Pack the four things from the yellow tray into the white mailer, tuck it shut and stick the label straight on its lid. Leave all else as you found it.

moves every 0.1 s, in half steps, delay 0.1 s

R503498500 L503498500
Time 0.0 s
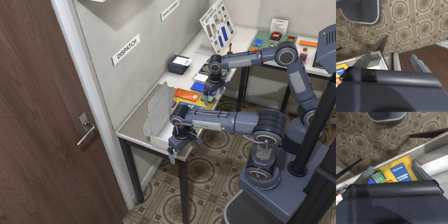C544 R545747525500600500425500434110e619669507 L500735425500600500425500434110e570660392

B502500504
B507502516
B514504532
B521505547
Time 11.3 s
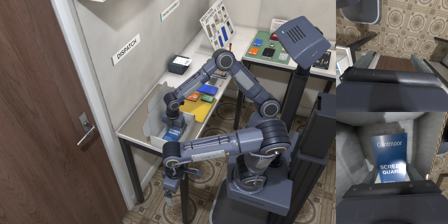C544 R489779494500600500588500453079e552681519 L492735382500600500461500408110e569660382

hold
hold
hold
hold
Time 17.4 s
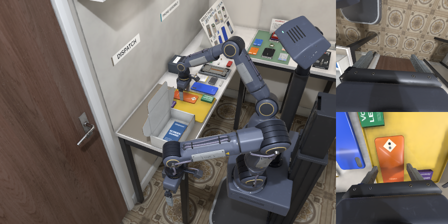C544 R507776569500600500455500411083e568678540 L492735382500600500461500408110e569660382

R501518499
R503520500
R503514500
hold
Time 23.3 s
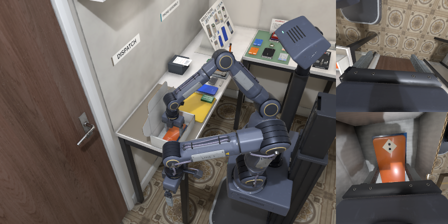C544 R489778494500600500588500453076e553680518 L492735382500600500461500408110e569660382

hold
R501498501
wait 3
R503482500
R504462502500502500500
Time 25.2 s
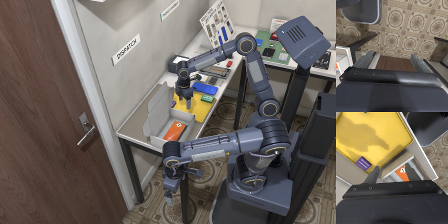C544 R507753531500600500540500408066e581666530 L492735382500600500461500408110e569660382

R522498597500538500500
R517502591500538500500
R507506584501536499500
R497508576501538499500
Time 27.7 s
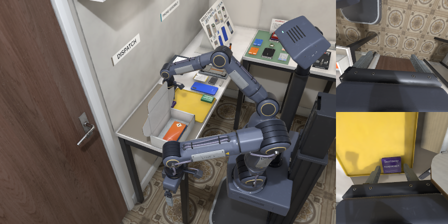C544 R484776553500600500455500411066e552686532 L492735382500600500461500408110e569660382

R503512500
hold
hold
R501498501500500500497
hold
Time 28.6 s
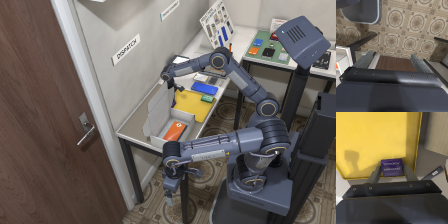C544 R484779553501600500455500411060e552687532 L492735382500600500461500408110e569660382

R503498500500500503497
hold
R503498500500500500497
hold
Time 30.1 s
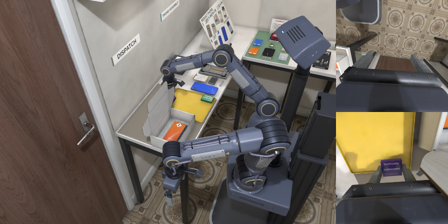C544 R485764553500600500455500411055e558680531 L492735382500600500461500408110e569660382

R542414507
R552434503
R561456492
R563472480
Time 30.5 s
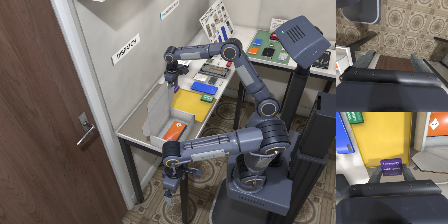C544 R494748554499600500455500411055e569672530 L492735382500600500461500408110e569660382

R557484461
R543492441
R525496419
R510498403
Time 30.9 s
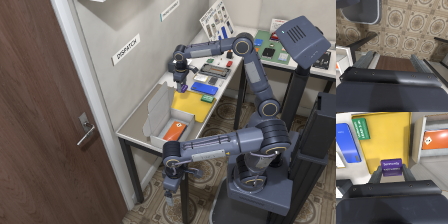C544 R504745545499600500455500411055e579666527 L492735382500600500461500408110e569660382

R492500395
R481504395500502500500
R473508394
R468512398
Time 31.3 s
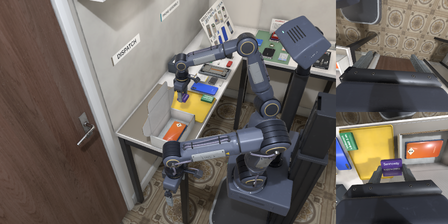C544 R502746523500600500454500411055e577665520 L492735382500600500461500408110e569660382

R463516398
R458520402
R455524405
R455528411500502500500
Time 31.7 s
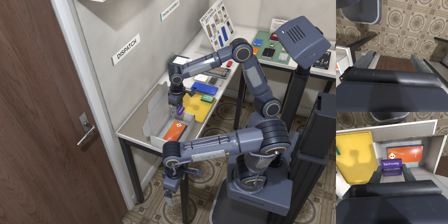C544 R494749502500600500454500411055e566668511 L492735382500600500461500408110e569660382

R460532419
R464530432
R473526451
R483518470499502501500
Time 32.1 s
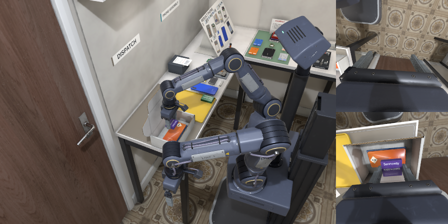C544 R485756486500600501453501412055e557674503 L492735382500600500461500408110e569660382

R493508487
R500500497
hold
hold
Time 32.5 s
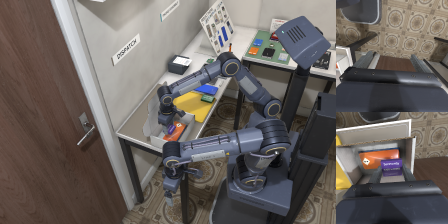C544 R483758483500600500452500412055e556675502 L492735382500600500461500408110e569660382

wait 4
R503498503
hold
hold
hold
R503530503500498500500
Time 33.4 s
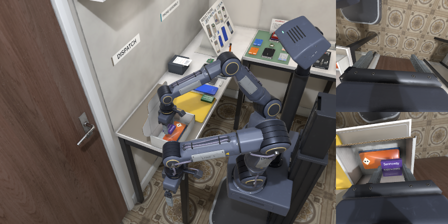C544 R484758484500600500452500412055e556675502 L492735382500600500461500408110e569660382

R503560503500496500500
R503572503
R503564500
R503548500
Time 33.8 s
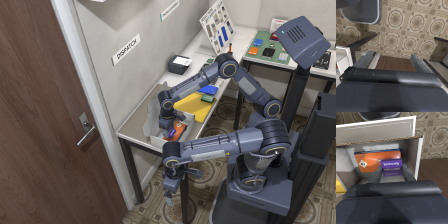C544 R483769484500600500454500411055e552678502 L492735382500600500461500408110e569660382

R503530500499500501510
R501514501
R501504501500500500500
hold
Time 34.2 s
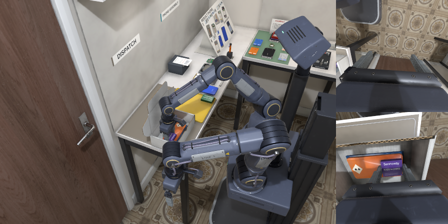C544 R484775484500600500454500411061e551680501 L492735382500600500461500408110e569660382

hold
hold
hold
R503480500
R506464503
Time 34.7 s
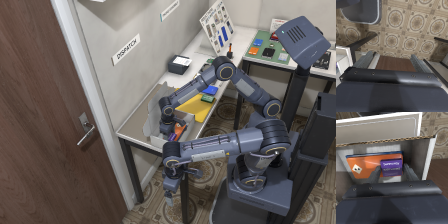C544 R484775484500600500454500411065e551679501 L492735382500600500461500408110e569660382

R515460516
R526466533
R543464558
R558460574500500500460
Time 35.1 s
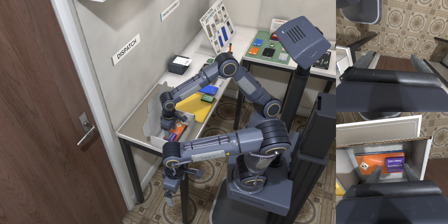C544 R487767488500600500454500411065e557674506 L492735382500600500461500408110e569660382

R566458583500500500460
R566462583500500500460
R566470586500500500461
R568476590
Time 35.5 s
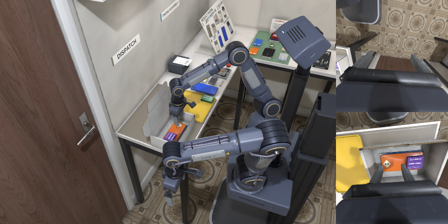C544 R500760505499600500454500411037e572666516 L492735382500600500461500408110e569660382

R568488590
R569500589
R568514587
R566522589
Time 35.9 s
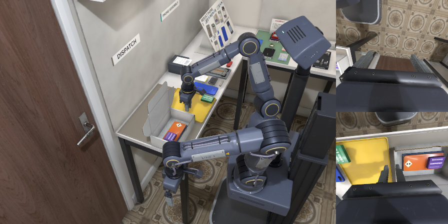C544 R514758524499600500454500411019e584663524 L492735382500600500461500408110e569660382

R566526589
R566528589
R566526586500498500500
R564524586
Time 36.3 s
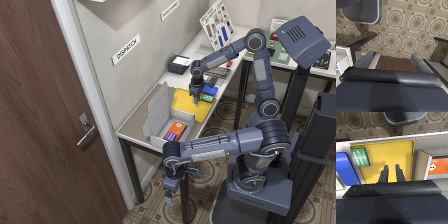C544 R527764542500600500454500411019e592662530 L492735382500600500461500408110e569660382

R562518581
R556514571
R541506552
R527502535
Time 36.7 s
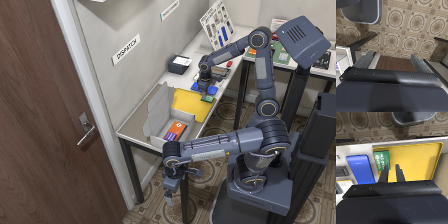C544 R538768558499600500455499411019e597663533 L492735382500600500461500408110e569660382

R514500517
hold
hold
hold
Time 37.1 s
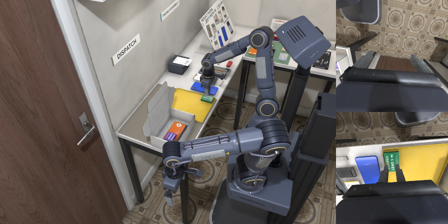C544 R541768561500600500455500411019e598663534 L492735382500600500461500408110e569660382

R501498499
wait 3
R501498499
R500498497
hold
hold
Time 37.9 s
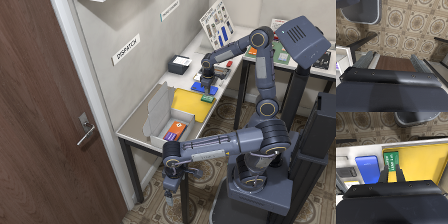C544 R541768561500600500455500411019e598663534 L492735382500600500461500408110e569660382

hold
R503522500
R503544500500502500500
R503546500
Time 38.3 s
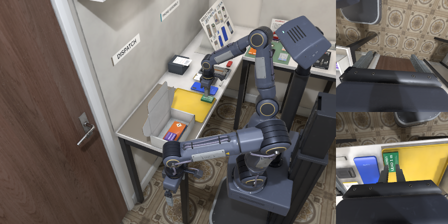C544 R541772561500600500455500411019e595664534 L492735382500600500461500408110e569660382

R501532499
R499514493
R496504487
R494504481
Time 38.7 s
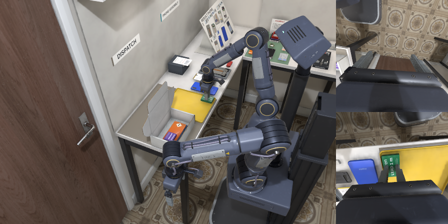C544 R540776560500600500454500411020e592664535 L492735382500600500461500408110e569660382

R494504481
R494504481
R493504484
R498504489
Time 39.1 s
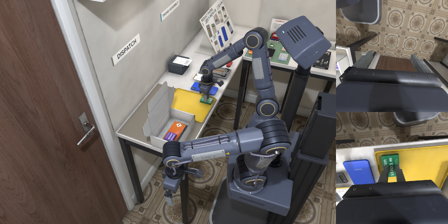C544 R538776557500600500454500411019e592664534 L492735382500600500461500408110e569660382

hold
hold
hold
R503492500500498500534
R506482503500498500538
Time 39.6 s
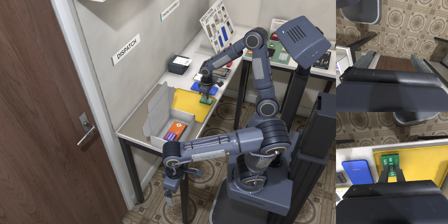C544 R539776556500600500454500411019e592664534 L492735382500600500461500408110e569660382

R504482504500498500500
hold
hold
hold
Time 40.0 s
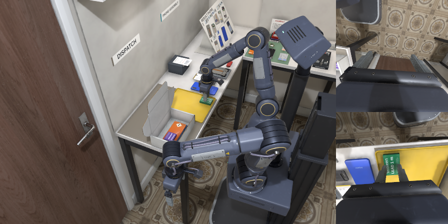C544 R539774557500600500455500411045e593664534 L492735382500600500461500408110e569660382

hold
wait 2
R501502499
R501512499
R501522499
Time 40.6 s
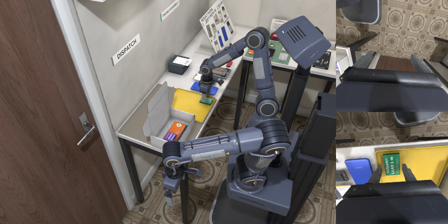C544 R539774557500600500455500411057e593664534 L492735382500600500461500408110e569660382

R503524500e480506499
R503520500
R501512499
hold
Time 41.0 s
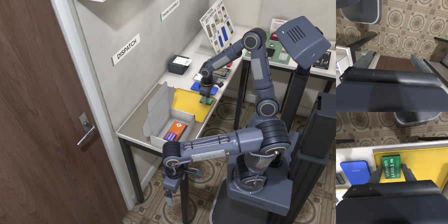C544 R539779557500600500455500411057e589665534 L492735382500600500461500408110e569660382

hold
R503498500500500500497
hold
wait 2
R500500500500500500497
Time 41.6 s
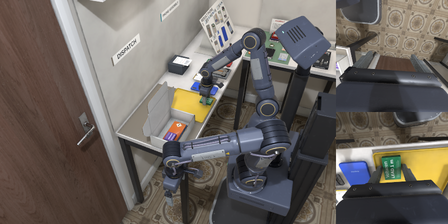C544 R539779557500600500455500411054e589665534 L492735382500600500461500408110e569660382

R500500500500500500497
hold
R501498499500500500497
hold
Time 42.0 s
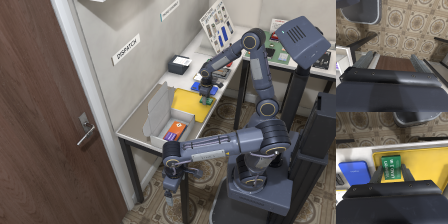C544 R539779557500600500455500411048e589665534 L492735382500600500461500408110e569660382

R501498499500500500497
hold
R503498500500500500497
hold
R501500501500500503497
hold
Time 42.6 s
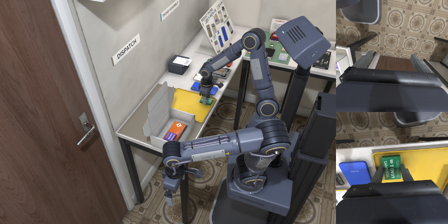C544 R539779557501600500455500411047e589665534 L492735382500600500461500408110e569660382

R501498499500500500500
hold
hold
R503482500
